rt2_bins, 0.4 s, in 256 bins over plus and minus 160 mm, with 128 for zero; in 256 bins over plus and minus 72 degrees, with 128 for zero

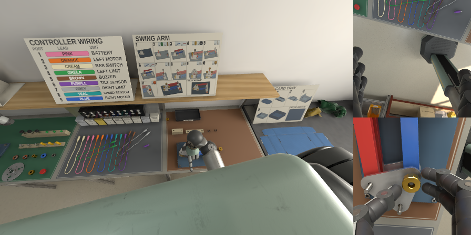R 329 -151 887, 0 0 -100, -100 0 0, 27, tips 0 -23 144, 23 21 146, 0 21 146, -23 100 131. L 361 430 1403, 0 0 -100, 0 -100 0, 126, tips 0 76 145, 23 -74 147, 0 -74 147, -23 -74 147. Base. Head -13 56. Camera 122 -14 1639, 54 -13 -83, -22 -97 0

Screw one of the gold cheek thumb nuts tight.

0 129 128 128 128 128 128 212 128 130 128 128 126 128 128 124 128 128 127 129 128 128 128 128 128 128 0 128 128 128 128 128 128 128 128 128 128 128 128 128 128 128 128 128
